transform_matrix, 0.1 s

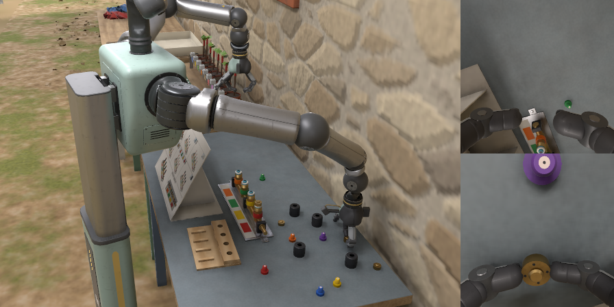R 601 -350 2, 1 3 -100, 46 89 3, 20, tips 0 -21 129, 23 102 129, 0 17 131, -23 100 132. L 557 339 310, 1 -1 -100, 81 -58 1, 24, tips 0 22 129, 23 -102 129, 0 -20 130, -23 -102 129. Base. Camera -346 -1374 1006, 40 80 -45, 89 -45 0
right matrix: -0.887 0.461 0.011 0.601 0.461 0.887 0.027 -0.350 0.002 0.029 -1.000 0.002; gripper: 0.020; thumb: 0.000 -0.021 0.129; index: 0.023 0.102 0.129; middle: 0.000 0.017 0.131; ring: -0.023 0.100 0.132
left matrix: 0.582 0.813 0.007 0.557 0.813 -0.582 -0.006 0.339 -0.001 0.009 -1.000 0.310; gripper: 0.024; thumb: 0.000 0.022 0.129; index: 0.023 -0.102 0.129; middle: 0.000 -0.020 0.130; ring: -0.023 -0.102 0.129
base: 0.000 0.000 0.000

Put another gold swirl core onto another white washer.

right gripper: 0.006; thumb: 0.000 -0.019 0.127; index: 0.023 0.098 0.133; middle: 0.000 0.012 0.127; ring: -0.023 0.098 0.133
left thumb: 0.000 0.022 0.128
